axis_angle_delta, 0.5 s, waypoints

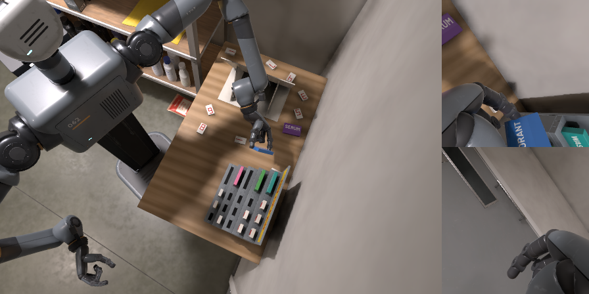R 420 -368 116, 87 44 -21, 47 -87 14, 23, tips 16 19 123, 26 74 125, 6 44 75, -13 40 67. L 503 328 188, 61 -77 -17, -47 -53 70, 51, tips 17 -1 124, 28 -91 126, 6 -45 64, -14 -43 56. Base. Camera 614 0 1145, -21 22 -95, 72 69 0

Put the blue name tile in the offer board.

right position: 0.0 0.0 0.0; gripper: 2.4; thumb: 0.0 0.0 0.0; index: 0.0 0.0 0.0; middle: 0.0 0.0 0.0; ring: 0.0 0.0 0.0
left position: -1.4 -4.1 3.4; rotation: -0.93 0.14 0.33 36.6; gripper: 3.6; thumb: 0.2 -1.7 0.1; index: -0.1 1.7 0.0; middle: 0.0 0.0 0.0; ring: 0.0 0.0 0.0
base: 0.0 0.0 0.0
